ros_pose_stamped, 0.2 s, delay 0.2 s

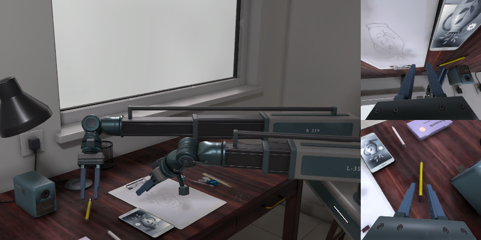R 885 -30 36, -4 60 -80, 100 7 1, 30. L 710 -24 59, 56 -44 -70, 62 78 0, 28. Camera 626 1094 608, -3 -96 -27, -100 2 1
right_pose: {position: {x: 0.8849, y: -0.0298, z: 0.0360}, orientation: {x: -0.647, y: -0.693, z: -0.220, w: 0.231}}
right_gripper: {position: 0.0300}
left_pose: {position: {x: 0.7100, y: -0.0237, z: 0.0595}, orientation: {x: 0.304, y: 0.871, z: -0.127, w: 0.366}}
left_gripper: {position: 0.0277}

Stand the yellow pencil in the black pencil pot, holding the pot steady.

right_pose: {position: {x: 0.8861, y: -0.0299, z: 0.0254}, orientation: {x: -0.644, y: -0.712, z: -0.187, w: 0.205}}
left_pose: {position: {x: 0.7100, y: -0.0235, z: 0.0597}, orientation: {x: 0.304, y: 0.871, z: -0.127, w: 0.365}}
